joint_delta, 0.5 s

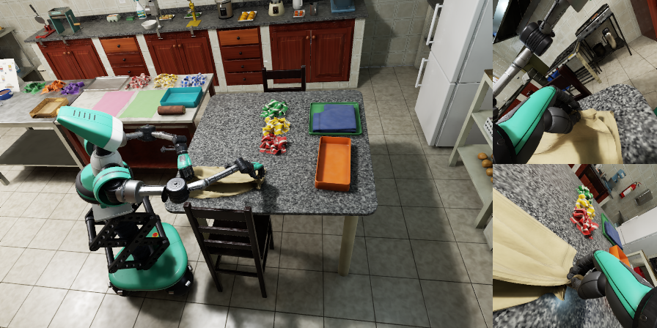R joints 97 37 -87 42 108 -52 -48, 741 -310 852, 12 -11 -99, 73 68 2, 0, tips 12 49 120, 25 54 125, 3 60 126, -13 51 122, -28 53 109. L joints 74 25 -67 103 99 -61 -43, 400 -118 880, -5 -28 -96, 29 91 -28, 0, tips 18 -50 121, 25 -59 126, 4 -55 125, -13 -51 122, -28 -53 109. Torso joints 176. Base. Camera 273 -1462 2109, 26 69 -68, 88 -45 -13

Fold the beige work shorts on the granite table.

R493489488479484489500500t507525485i494482491m502487494r500500499l500500500 L471476462488480548494500t502474484i494524490m501508496r500500500l501500500 B500500500
